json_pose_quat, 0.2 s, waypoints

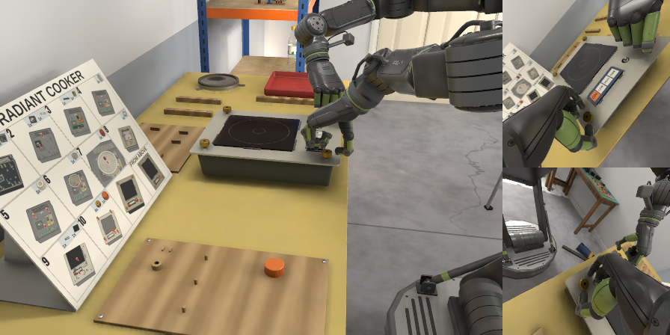R 470 -103 75, 1 1 -100, -50 86 1, 20, tips 17 22 107, 17 72 107, 7 43 74, -10 40 66, -21 39 59. L 468 108 75, 0 1 -100, -94 33 1, 20, tips 16 -22 107, 17 -72 107, 6 -44 74, -10 -40 66, -22 -39 60. Base. Camera 462 985 506, 17 -87 -47, -98 -19 0
{"right": {"position": [0.470, -0.103, 0.075], "rotation": [0.004, -0.261, 0.965, 0.005], "gripper": 0.020, "thumb": [0.017, 0.022, 0.107], "index": [0.017, 0.072, 0.107], "middle": [0.007, 0.043, 0.074], "ring": [-0.010, 0.040, 0.066], "little": [-0.021, 0.039, 0.059]}, "left": {"position": [0.468, 0.108, 0.075], "rotation": [0.000, -0.578, 0.816, 0.004], "gripper": 0.020, "thumb": [0.016, -0.022, 0.107], "index": [0.017, -0.072, 0.107], "middle": [0.006, -0.044, 0.074], "ring": [-0.010, -0.040, 0.066], "little": [-0.022, -0.039, 0.060]}, "base": [0.000, 0.000, 0.000]}

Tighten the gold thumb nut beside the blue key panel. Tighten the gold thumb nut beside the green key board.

{"right": {"position": [0.469, -0.102, 0.070], "rotation": [0.002, -0.476, 0.880, 0.001], "index": [0.017, 0.073, 0.108]}, "left": {"position": [0.468, 0.108, 0.070], "rotation": [0.003, -0.749, 0.662, 0.003], "thumb": [0.017, -0.022, 0.107], "index": [0.016, -0.071, 0.107], "little": [-0.021, -0.039, 0.060]}, "base": [0.001, 0.000, 0.000]}
